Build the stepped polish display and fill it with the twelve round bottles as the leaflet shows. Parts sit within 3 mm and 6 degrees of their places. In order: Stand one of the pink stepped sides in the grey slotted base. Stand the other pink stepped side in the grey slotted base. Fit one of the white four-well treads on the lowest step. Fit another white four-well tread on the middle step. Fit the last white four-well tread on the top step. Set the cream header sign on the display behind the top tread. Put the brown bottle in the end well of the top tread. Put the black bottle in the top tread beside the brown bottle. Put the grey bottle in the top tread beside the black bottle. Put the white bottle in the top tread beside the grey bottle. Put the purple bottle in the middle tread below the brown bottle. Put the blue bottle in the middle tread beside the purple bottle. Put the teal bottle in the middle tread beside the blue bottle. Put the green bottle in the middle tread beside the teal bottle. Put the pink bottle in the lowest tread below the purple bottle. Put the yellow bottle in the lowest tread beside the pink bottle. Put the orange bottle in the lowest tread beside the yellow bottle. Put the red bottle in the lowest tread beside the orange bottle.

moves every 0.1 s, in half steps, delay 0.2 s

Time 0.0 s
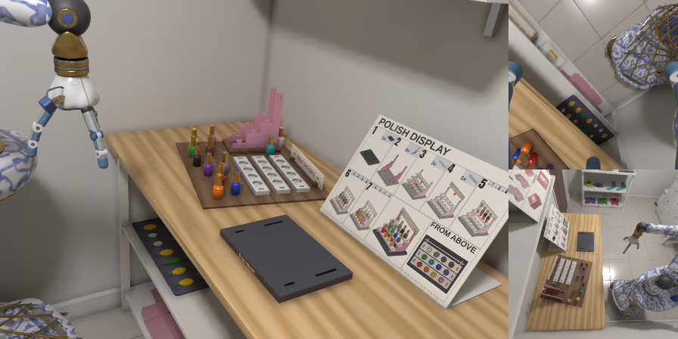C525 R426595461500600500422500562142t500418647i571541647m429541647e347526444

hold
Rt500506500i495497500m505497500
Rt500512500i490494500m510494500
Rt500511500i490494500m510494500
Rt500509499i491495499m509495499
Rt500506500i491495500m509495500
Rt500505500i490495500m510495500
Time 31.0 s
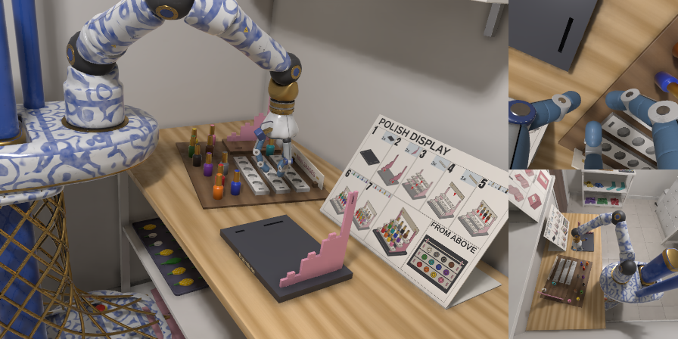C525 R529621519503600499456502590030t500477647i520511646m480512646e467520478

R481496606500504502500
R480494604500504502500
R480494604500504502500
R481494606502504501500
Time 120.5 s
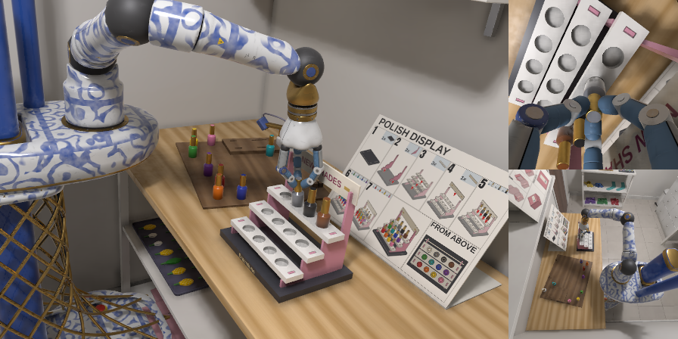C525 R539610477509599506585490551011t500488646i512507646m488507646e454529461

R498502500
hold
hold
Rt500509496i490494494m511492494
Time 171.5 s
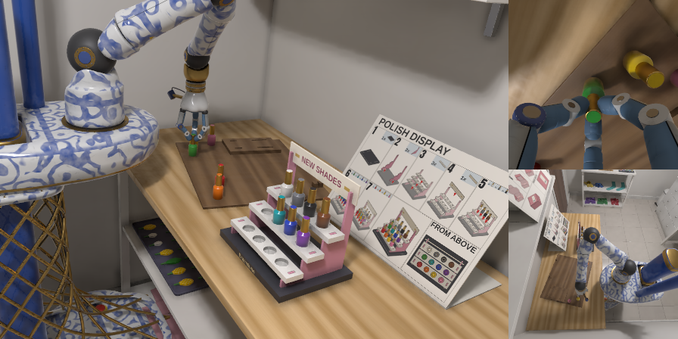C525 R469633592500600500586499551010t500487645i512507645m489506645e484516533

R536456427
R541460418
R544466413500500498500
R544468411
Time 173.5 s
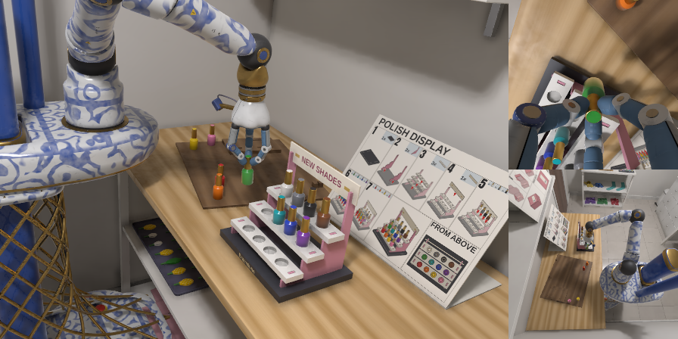C525 R512610497505600504586494551010t500487645i512507645m490506645e442514464

R544514446
R534526473500500498500i473484479m527483479
R520524491
R508512498
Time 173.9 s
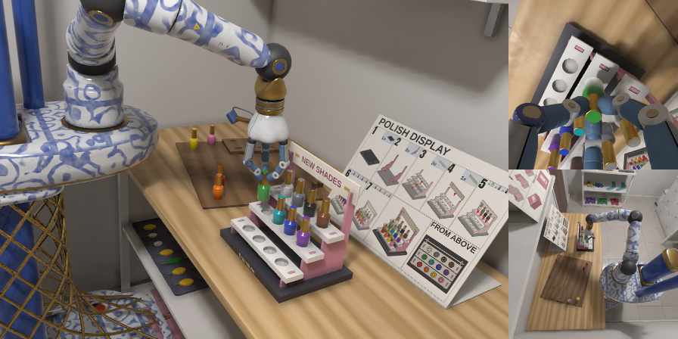C525 R521612483504600504586494551010t500487645i512507645m490506645e444521460

hold
hold
hold
R502506501
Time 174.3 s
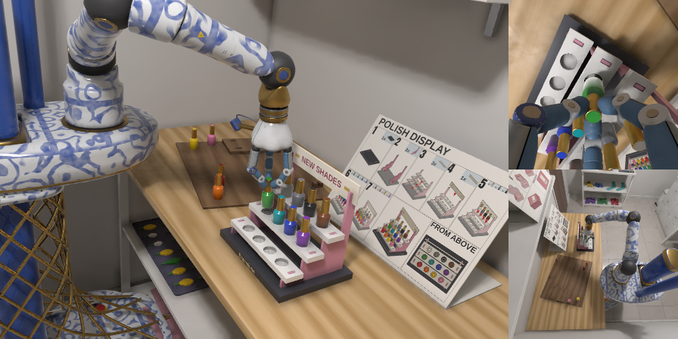C525 R523614482505600504586494551010t500487645i512507645m489506645e446524460

R504512501
R502514501
R500512500
R500510500
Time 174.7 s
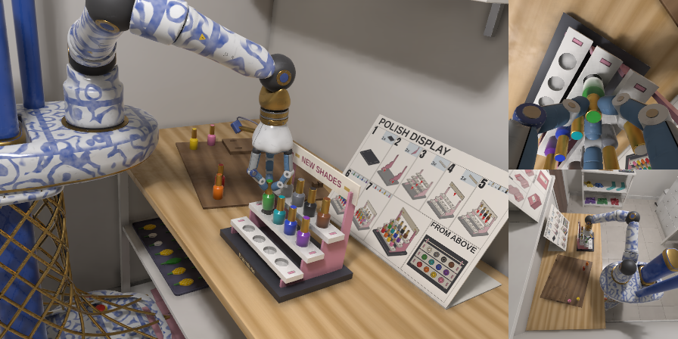C525 R524616482505600503586494551010t500487645i512507645m489506645e447524460

R500510500
R500512500
R500510502
R500504502
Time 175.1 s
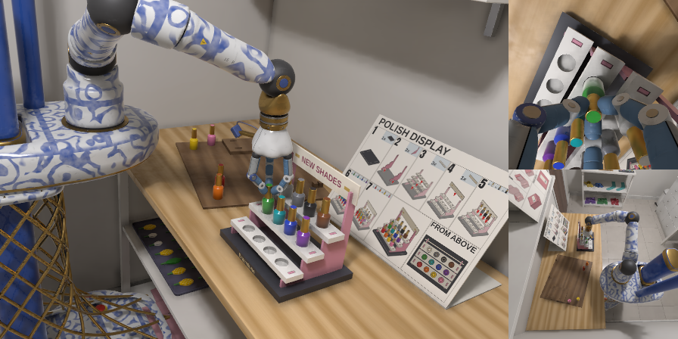C525 R524619482505600504586494551010t500487645i512507645m489506645e448525459

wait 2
Rt500517491i479487486m521487486
R500500500t500506497i492495496m508495496
Rt500499500i501500500m499500500
Rt500499500i501501500m499500500
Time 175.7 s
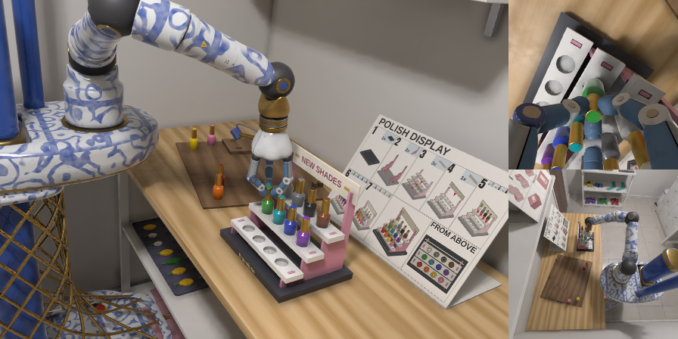C525 R524620482505600504586494551010t500487645i512507645m489506646e448526459

Rt500499499i501501499m499501499
Rt500498499i501501499m499501499
Rt500497500i503501500m497502500
Ri502501500m498501500
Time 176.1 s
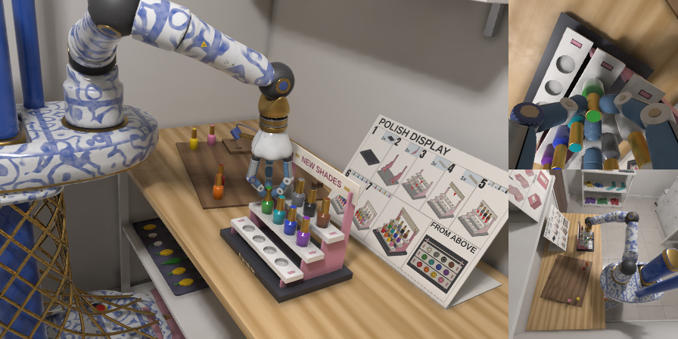C525 R524620482505600503586494551015t500484645i514508646m487507646e448526459

Rt500499500
Rm498501500
Rt500498501i501501501
Ri502501501m497501501
Rt500498501m498501501
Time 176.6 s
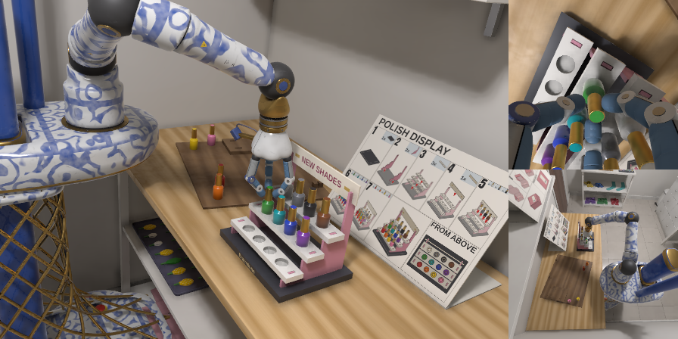C525 R524620482505600503586494551021t500482646i516509646m484509646e448526459

R500496500
R498476499t500499500
R496456501
R488452511
R482460527
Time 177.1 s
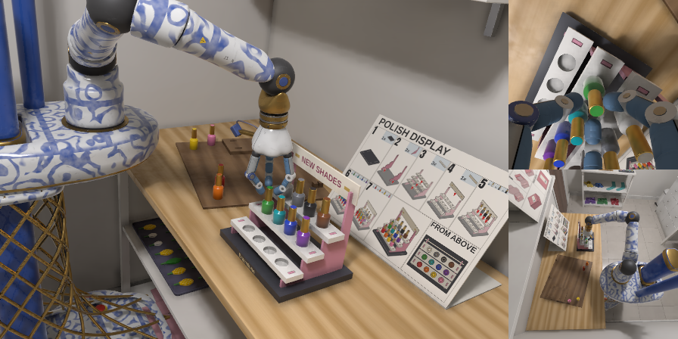C525 R524616482505600503586494551025t500480646i518510646m482510647e447525459

R473474556499500502500e493474512
R466488580
R466500595
R467508601500500502500
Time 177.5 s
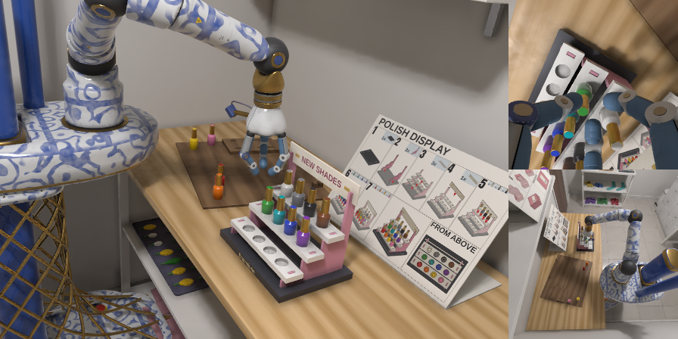C525 R519609491505600503586495551025t500479646i518510646m482510647e444519462

R468510605
R470512604500500502500
R470512604
R470510604500500502500
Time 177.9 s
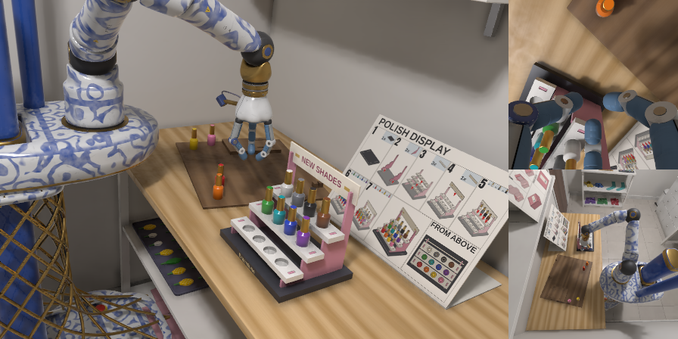C525 R512610513504600502586495551025t500479646i518510646m482510647e449513468

R468510605501500504500
R468512603e549498550
R470510602500500502500e550500553
R470510602e552502561
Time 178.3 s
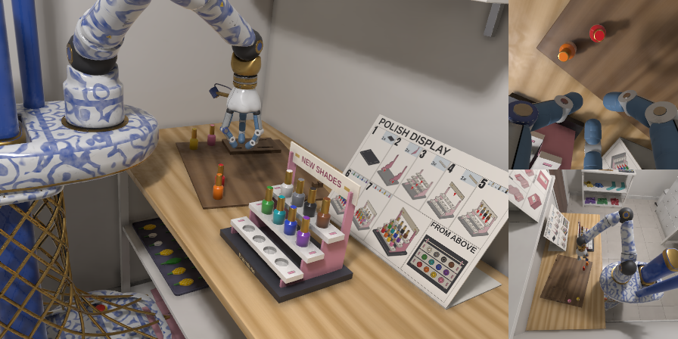C525 R505613539503600501586497551025t500479646i518510646m482510647e461509482

R470510604500500502500
R468512603
R468512603
R470512602500500502500
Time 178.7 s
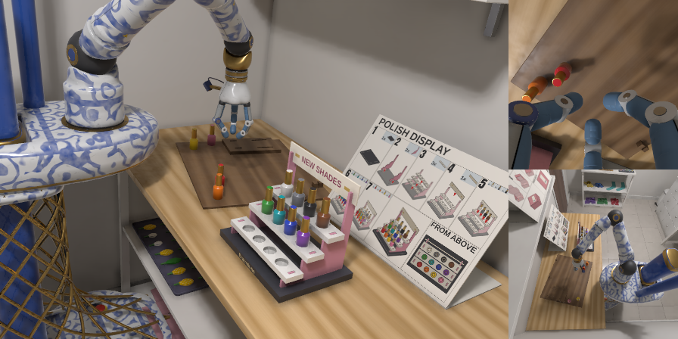C525 R499615559502600501586498551025t500479646i518510646m482510647e470509493

R470512602
R470512604
R470512604
R470512604500498502500
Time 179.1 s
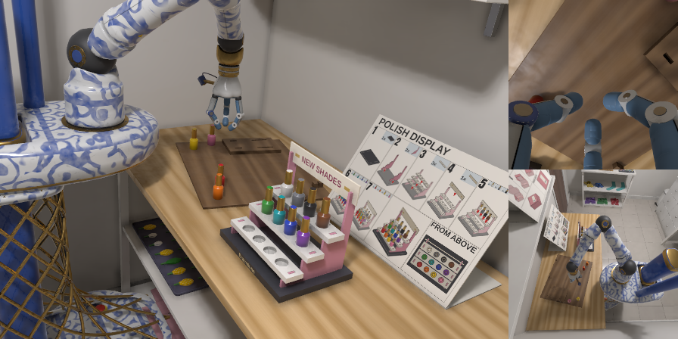C525 R493618581501600500586499551025t500479646i518510646m482510647e479511511

R470512602
R469514600
R470520596
R474524587
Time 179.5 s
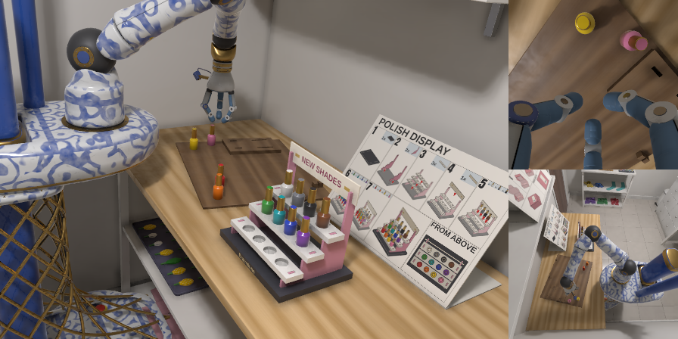C525 R485622607500600500586500552025t500479646i518510646m482510647e486518536

R482530562
R490534535
R497522513
R499506502
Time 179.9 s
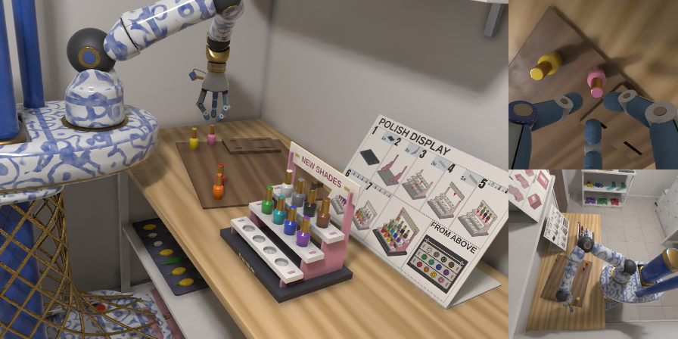C525 R481627620500600499586500552025t500479646i518510646m482510647e486524548

hold
hold
R500500500
hold
R500508500
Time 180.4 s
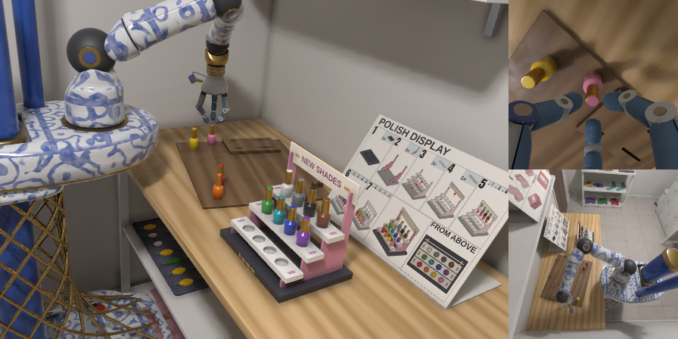C525 R481629621500600500586500552025t500479646i518510646m482510647e487526551

R501524498
R501532498
R502530500
R500520500
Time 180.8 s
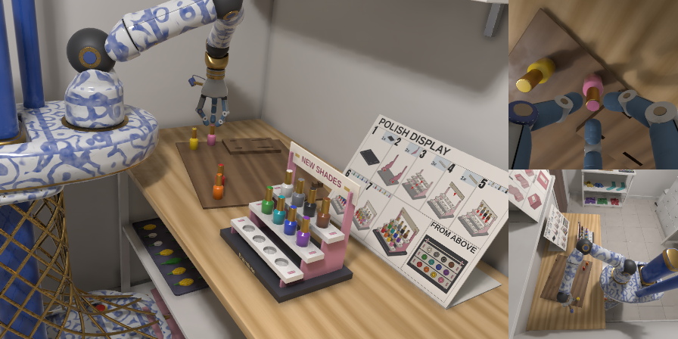C525 R481634621500600500586500552025t500479646i518510646m482510647e487528552

R500508500
hold
hold
Rt500504500i496498500m505498500
hold
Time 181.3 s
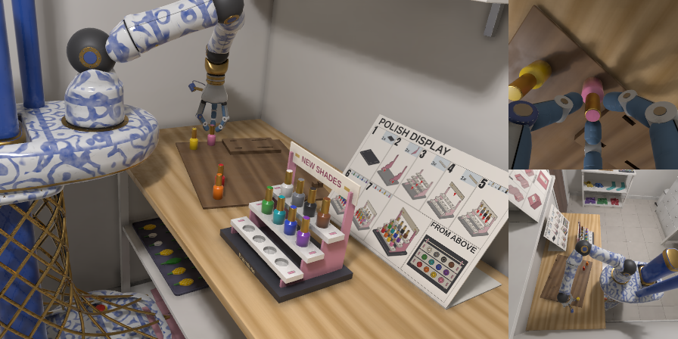C525 R481636621500600500586500552025t500479646i518510646m482510647e488530552

Rt500504500i496498500m505497500
Rt500504500i496498500m504497500
Rt500504500i496498500
Rt500504498i494497497m507496496
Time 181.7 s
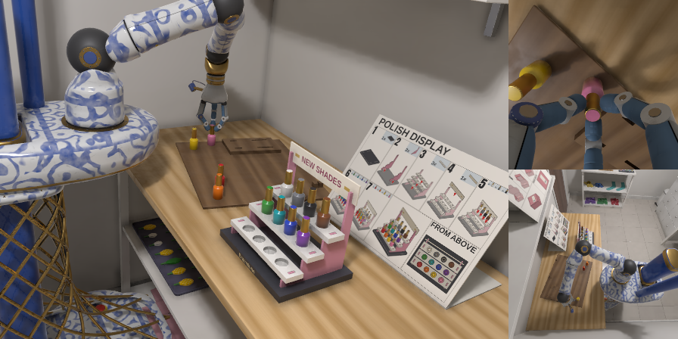C525 R481636621500600500586500552016t500484646i514508646m487508647e488530552

Rt500513493i483490489m518489488
Rt500519488i476486481m526485480
R500488494t500517490i479488485m523487484
R502468485m522487484
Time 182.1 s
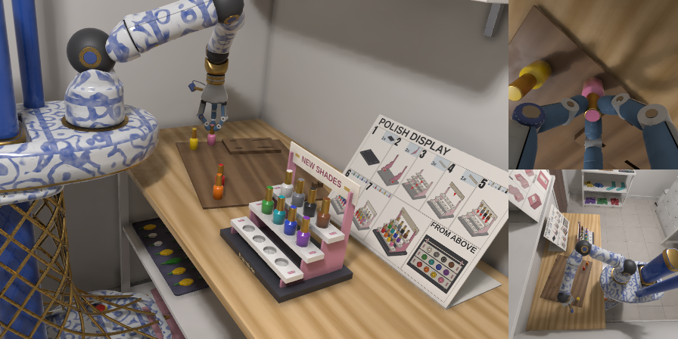C525 R481636621500600500586500552010t500486646i511506645m489506646e488530552

R509458463t500518490i478487485m523486483
R517460434t500515492i482489488m519488487
R521464410t500516491i481488487m521487485
R526470399t500518489i478487484m523486482
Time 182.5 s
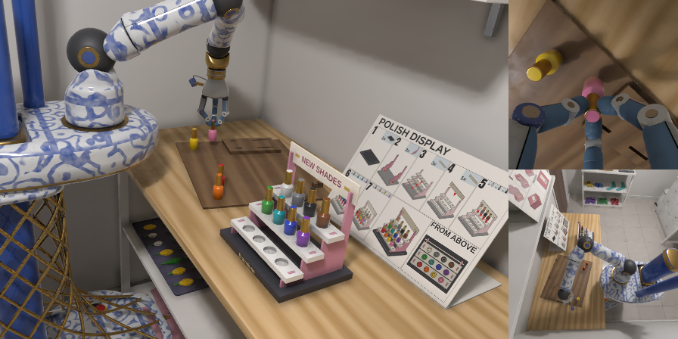C525 R483630616500600501586499552010t500486645i511507645m490506646e487525547

R527474394t500520488i475485482m526484480
R527476392500500500500t500521487i474485480m527484478
R525478393t500522487m527483478
R525478395
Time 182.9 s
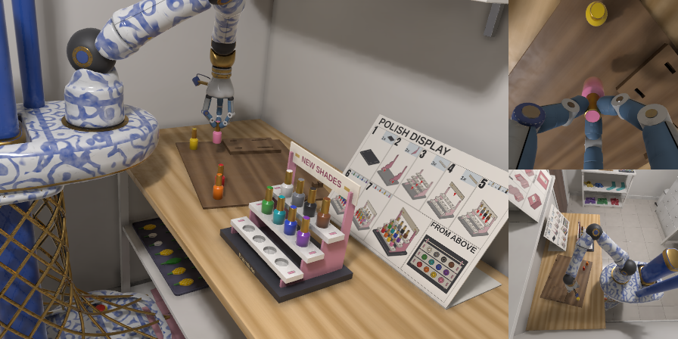C525 R488623594501600501585499552010t500486645i511506645m490506646e485516528

R525478395498500499500
R525478393
R525478393500500498500e449486412
R525478395
